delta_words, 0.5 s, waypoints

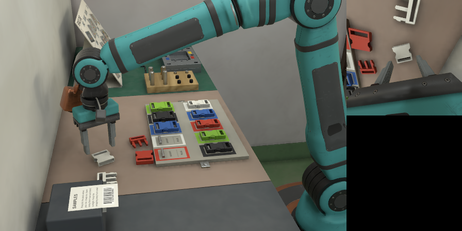R -204 574 917, 0 100 0, -84 0 -54, 62. Camera 614, 0 47 88, 100 1 0

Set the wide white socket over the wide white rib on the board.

R right 1 down 26 away 1 tipright 1
